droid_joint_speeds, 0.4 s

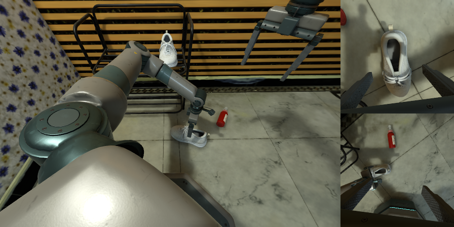R joints 110 -3 -91 62 -71 97 -114, 639 107 607, 0 0 -100, 0 -100 0, 128. L joints 79 45 -115 104 72 -60 0, 537 276 158, 0 0 -100, -91 -42 0, 128. Torso joints 155. Camera 108 54 874, 45 44 -78, 70 -72 0

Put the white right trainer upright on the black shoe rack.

[-0.01, 0.00, -0.01, 0.01, -0.01, -0.01, 0.01, 0.00, -0.23, -0.22, -0.03, -0.35, -0.06, 0.19, -0.11, 0.00, 0.009]
